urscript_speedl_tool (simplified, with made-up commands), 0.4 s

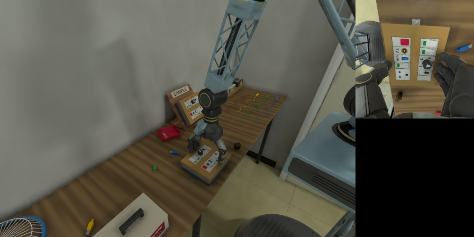R 124 547 583, -1 100 0, -75 -1 66, 115, tips 0 -71 176, 30 67 178, 0 67 178, -30 67 178. Camera 1431, -1 53 85, 100 2 0

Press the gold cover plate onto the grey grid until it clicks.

speedl(in_tool([0.000, -0.052, -0.179, 0.00, 0.00, 0.00]), a=5)
rq_move(0)
set_thumb([0.000, -0.055, 0.001])
set_index([0.000, 0.056, 0.001])
set_middle([0.000, 0.053, -0.001])
set_ring([0.000, 0.054, 0.002])
